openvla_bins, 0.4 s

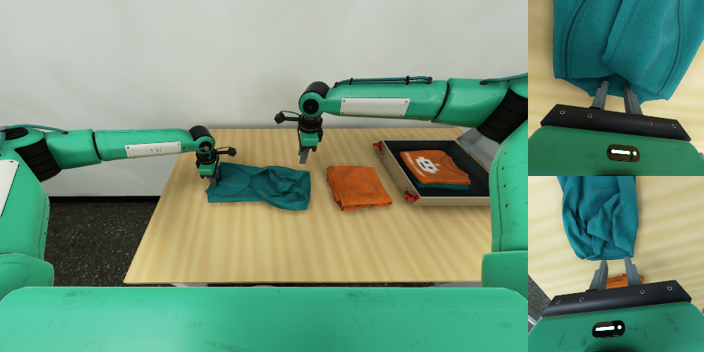R 136 -70 627, 1 64 77, 3 -77 64, 31. L -203 15 731, 0 64 77, -2 77 -64, 30. Base. Head 0 50. Camera 586, 0 -64 -77

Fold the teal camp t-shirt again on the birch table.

126 154 156 128 128 128 73 128 128 128 128 128 128 69 128 128 128 128 128
